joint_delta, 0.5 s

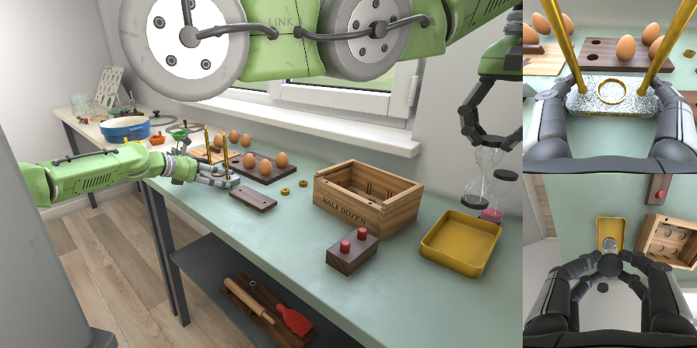R joints 56 -8 87 36 117 152 -1, 326 -564 236, 0 0 -100, 48 88 0, 22, tips 18 -18 147, 18 20 146, -18 19 147, -18 -20 146. L joints -9 -11 -2 93 60 -31 38, 533 38 30, 77 -47 -42, -52 -85 0, 103, tips 18 64 148, 18 -55 151, -18 -72 146, -18 79 143. Torso joints 826. Base. Camera -190 -322 390, 87 25 -43, 26 -96 -4

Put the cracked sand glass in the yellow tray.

R500496443546531463531499t500501499m500498499r500500500 L500500500500502500498484t500495502i500517501m500526506r500467509 B500500500
